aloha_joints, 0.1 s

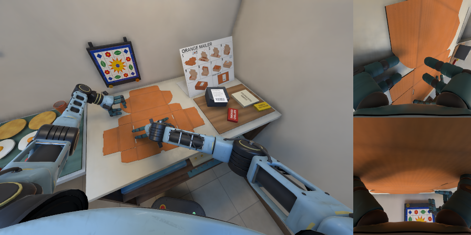R joints 53 -6 -87 75 19 -59 -33, 474 200 11, 54 38 -75, -57 82 1, 112, tips 19 -97 110, 19 93 114, -19 95 113, -19 -94 113. L joints 45 37 -10 35 76 -85 90, 578 398 21, 29 -61 -74, 36 -64 68, 42, tips 19 28 112, 19 -30 114, -19 -28 112, -19 28 113. Torso joints 735. Base. Head 8 52. Camera 123 13 579, 61 8 -79, 14 -99 0
[0.793, 0.641, -0.182, 0.613, 1.322, -1.482, 1.573, 0.37, 0.019, 0.028, 0.112, 0.019, -0.030, 0.114, -0.019, -0.028, 0.112, -0.019, 0.028, 0.113, 0.919, -0.098, -1.520, 1.307, 0.336, -1.035, -0.578, 1.00, 0.019, -0.097, 0.110, 0.019, 0.093, 0.114, -0.019, 0.095, 0.113, -0.019, -0.094, 0.113, 0.735, 0.000, 0.000, 0.000, 0.140, 0.907]

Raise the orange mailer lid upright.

[0.807, 0.638, -0.183, 0.597, 1.325, -1.489, 1.562, 0.37, 0.019, 0.028, 0.112, 0.019, -0.029, 0.113, -0.019, -0.029, 0.113, -0.019, 0.029, 0.113, 0.911, -0.099, -1.537, 1.282, 0.320, -1.000, -0.586, 1.00, 0.021, -0.089, 0.117, 0.019, 0.094, 0.114, -0.019, 0.095, 0.113, -0.019, -0.095, 0.113, 0.734, 0.000, 0.000, 0.000, 0.137, 0.908]
